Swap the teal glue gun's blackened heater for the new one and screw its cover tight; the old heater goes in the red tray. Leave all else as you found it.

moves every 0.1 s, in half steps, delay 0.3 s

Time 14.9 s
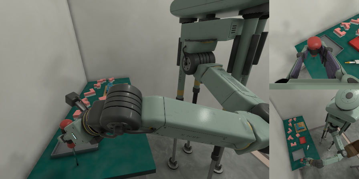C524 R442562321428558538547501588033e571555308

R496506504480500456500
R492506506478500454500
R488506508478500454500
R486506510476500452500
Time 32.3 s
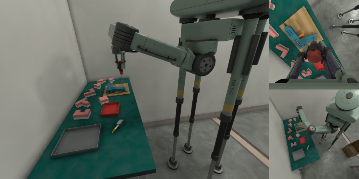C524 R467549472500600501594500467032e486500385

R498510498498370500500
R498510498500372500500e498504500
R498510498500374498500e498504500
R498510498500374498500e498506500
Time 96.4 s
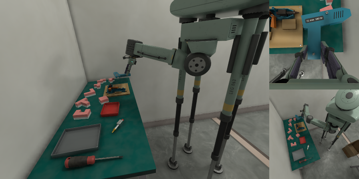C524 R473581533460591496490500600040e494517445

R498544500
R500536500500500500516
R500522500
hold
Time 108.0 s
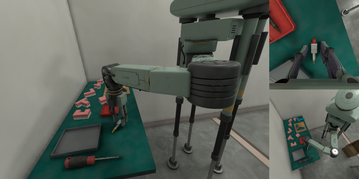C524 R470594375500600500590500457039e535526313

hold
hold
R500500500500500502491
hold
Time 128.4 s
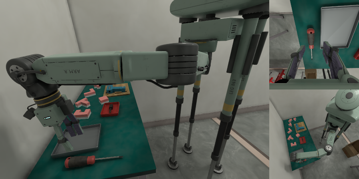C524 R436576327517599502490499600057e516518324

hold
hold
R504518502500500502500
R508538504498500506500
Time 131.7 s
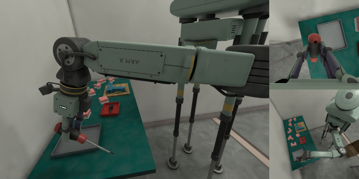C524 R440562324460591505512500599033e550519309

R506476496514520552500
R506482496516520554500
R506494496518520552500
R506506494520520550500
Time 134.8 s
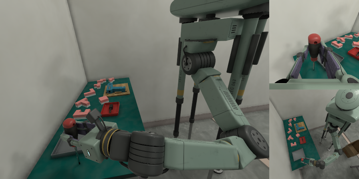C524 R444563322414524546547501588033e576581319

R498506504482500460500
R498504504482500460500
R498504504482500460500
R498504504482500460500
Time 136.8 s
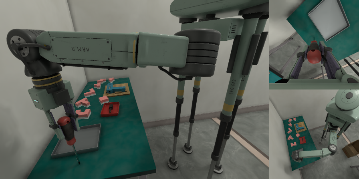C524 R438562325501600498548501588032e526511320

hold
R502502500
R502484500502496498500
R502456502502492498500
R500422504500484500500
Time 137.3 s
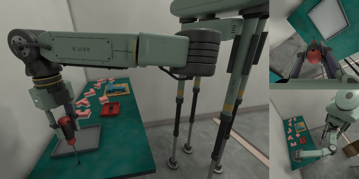C524 R438562325501600498548501588032e526511319

R502402512498476502500
R516412538496470508500
R532438568494468516500
R544470590494472520500
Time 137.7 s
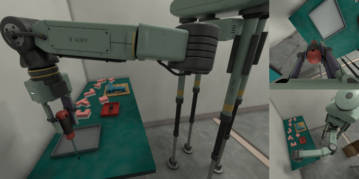C524 R438551325502600499540500592032e526505322

R550490604496474522500e564492476
R552504606498476524500e550514474
R550508606502476524500e540516478
R550508608506474522500e522524482
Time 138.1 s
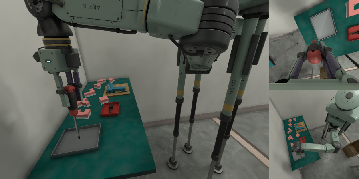C524 R443540337492600495522507597032e534498321

R548508608508474520500e508522488
R546508608512474520500
R544508610514474518500e496496502
R540506612518474514500e470514504
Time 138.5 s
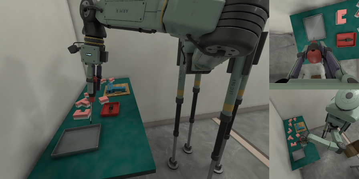C524 R454541359477597491503509600032e543500317

R536506616522472512500e454512512
R530504612524472506500e452494522
R526500616524472502500e434494532
R520498616524470496500e416502540
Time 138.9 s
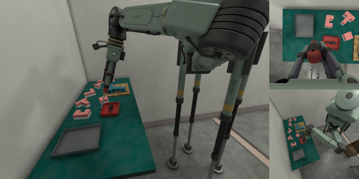C524 R464542382465594494483500599032e541502317

R512496616524470490500e410496552
R506494618522470486500e398502566
R502492618520472484500e404498578
R498494618516470480500e402500592
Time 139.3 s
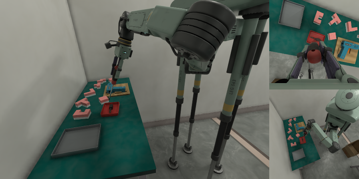C524 R469542406464593502463484591032e527501323

R494494616510472478500e408502600
R492494618506472478500e418492612
R490494620502472478500e434480620
R490492616498472478500e448476626
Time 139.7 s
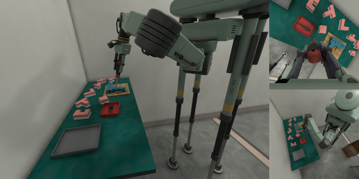C524 R470541430474596508442478578032e507500339

R490496612496474480500
R488510602494478482500
R490526590492480486500
R494538554496488492500
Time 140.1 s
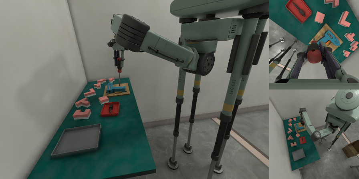C524 R468540455490599505424489564032e492497365

R498542522
R498528500
R500512498
hold
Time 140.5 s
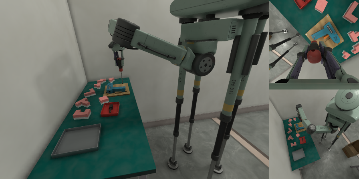C524 R467544473501600499415501553032e487497386

hold
R498498498
R496498496
R496504496
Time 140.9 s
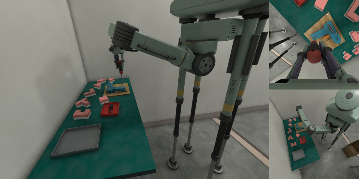C524 R467548473501600500415500553032e486499386

R498512498500508500500
R502512500500550500500
R502506500500596502500
R502506498500622502500e484538504
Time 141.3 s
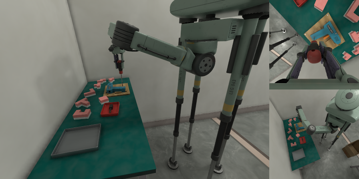C524 R466548473500600500415500553032e486499385

R500506498500624500500
R500506498500628500500
R500506498500628500500
R500504498498626500500e496512502
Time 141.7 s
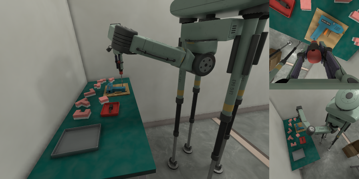C524 R467549473500600500466500594032e483506385

R500504496498626500500e500502498
R498504496498628500500
R498504496498626498500e502496498
R496504498498628500500
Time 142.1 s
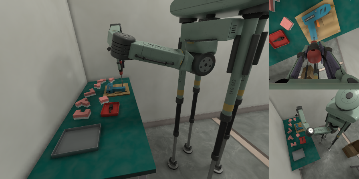C524 R467550472500600500542500591032e482509386

R498504498498628500500e500500500
R498504498500628500500e502494498
R496504498500626500500
R496504500500626500500e498504504
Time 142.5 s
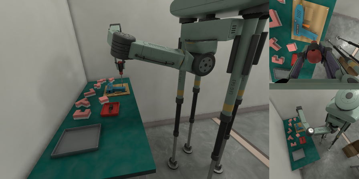C524 R466550472500600500597500523032e482509385

R498502500498626500500e500496504
R498502500498628502500
R498502500500624502500e500500500
R498502502500624500500e502494502
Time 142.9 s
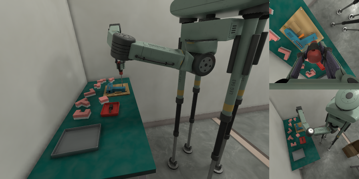C524 R466550472501600500579500438032e482509385

R498502502500626500500
R500502502500624502500e500498504
R500502502500618502500e502492502
R500494500500576500500
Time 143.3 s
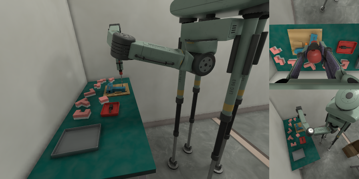C524 R466550472501600500500500400032e482509385

R498488500500522500500
R500488500500456502500
R500494498498404502500
R500498498500380500500
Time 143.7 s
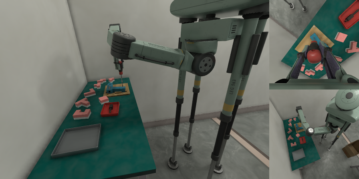C524 R466549472500600500431500428032e482508386

R500500498500376500500e508482494
R500500498500378500500
R502500498500374500500
R502498498500374500500
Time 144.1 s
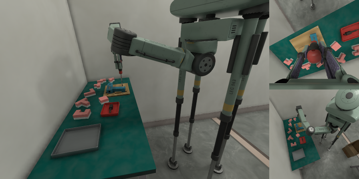C524 R466548472500600500478500402032e484504385

R502498498500374500500e504492496
R502500500500376500500
R502502500500374500500e498506498
R502498500500374502500e500498498
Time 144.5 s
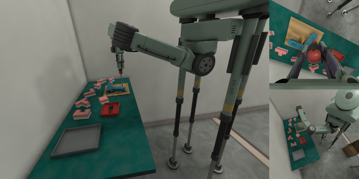C524 R466548472500600499571499429032e486499385

R502500500500376502500e496510500
R502498502500374500500
R502500502500372500500e500502502
R500498502500376500500e498500502
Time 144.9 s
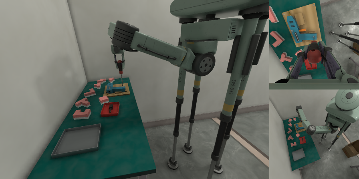C524 R466548472500600500600500499032e486499384

R502502502500374500500e496508502
R500500502500374500500e498502502
R500500502500374500500e502494502
R500498502500374500500e504490502
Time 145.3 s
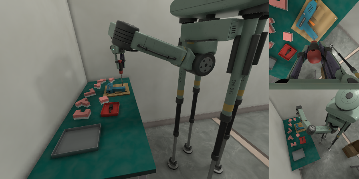C524 R467548472500600500563500578032e486499385

R500500502500374500500e498504504
R498500502500374500500e498504502
R498500502500382500500e496508502
R498498500500424500500
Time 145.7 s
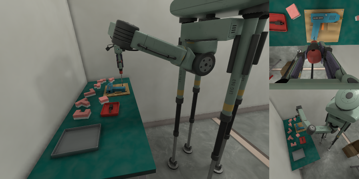C524 R466548472500600500479500598032e486498385

R500498500500470500500e496508502
hold
hold
R502510500
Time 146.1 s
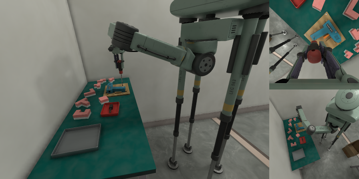C524 R466548473500600500417500556032e486500385

R502516498500508500500
R502514498500550500500
R502504498500594500500
R502504500498620500500
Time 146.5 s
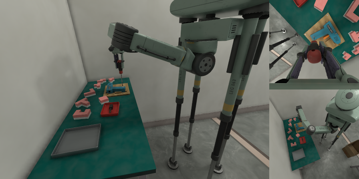C524 R466548473500600500416500554032e485500385

R500504498498626498500
R500504498500626498500e488536504
R500504496500628498500
R500504498500626498500e498508498
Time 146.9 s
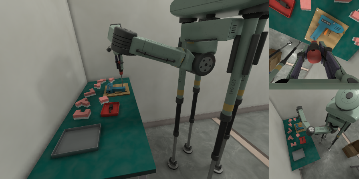C524 R467550473500600500456500590032e484504385

R500504498500628498500
R500504498500626498500e500502496
R498504498500626498500e502496496
R498504498500628498500
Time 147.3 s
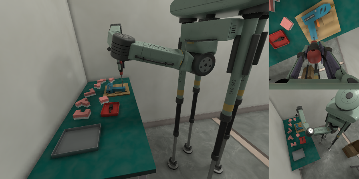C524 R467550472500600500543500590032e482509386

R498504498500626498500e500502498
R498504498500628500500e500498500
R498504500500628498500
R498504500498626500500e502494502
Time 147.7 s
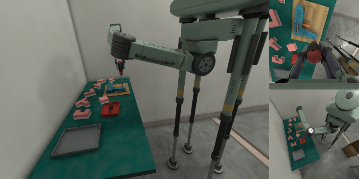C524 R467550472500600500597500523032e482509385

R498502500498626500500
R498502500500626498500e498506502
R498502502500624498500e500498502
R500502502498626500500
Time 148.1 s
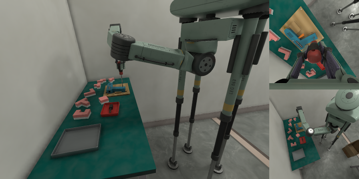C524 R466550472500600500571500429032e482509385

R500502502500628500500e498504504
R500502502500628500500e502494500
R500502500500618498500
R500494500500574500500
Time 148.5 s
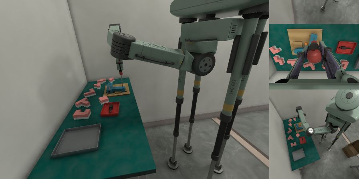C524 R466550472500600500501500400032e482509385

R500488500500522500500
R500488500498456500500
R500494498498406500500
R500498498500378500500
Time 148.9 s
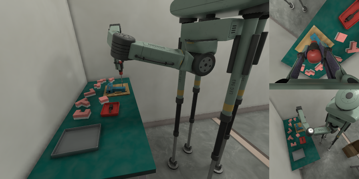C524 R466550472500600500431500428032e482509386

R500500498502372500500
R502500498500376500500e508480494
R500500498500374500500
R502500498500374500500
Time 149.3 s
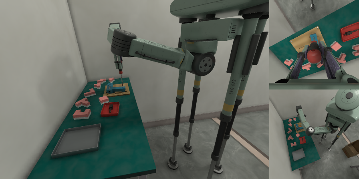C524 R466548472500600500478500402032e484505386

R502498498500374500500e508482496
R502498500500376500500e502496500
R502500500500376500500e498504500
R502500500500374500500e500502500
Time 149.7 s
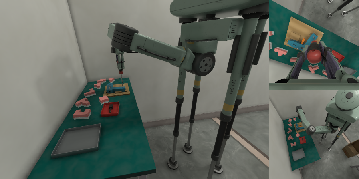C524 R466548472500600500563500422032e486500384

R502500500500376502500e502496500
R502500502500374500500e500500502
R502498502500376500500e500498502
R500498502500372500500e498504504
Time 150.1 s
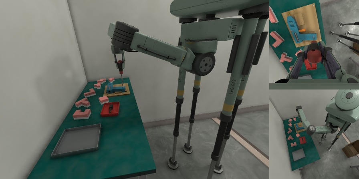C524 R467548472500600500600500499032e486499384

R500498502500374500500
R500500502500374500500e498504502
R500500502500374500500
R500502502500374500500e500498502
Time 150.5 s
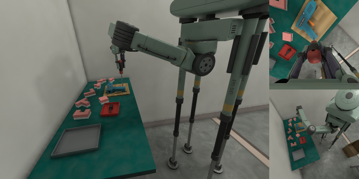C524 R467548472500600500554500584032e486499385

R498498500498376500500e496508504
R498500502500376500500e496508504
R498500502500382500500
R500500502500426500500
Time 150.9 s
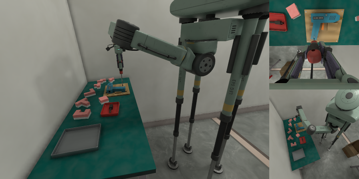C524 R467548472500600500478500598032e486498385

R500498500500470500500
hold
R500498500500500500500
R500500500
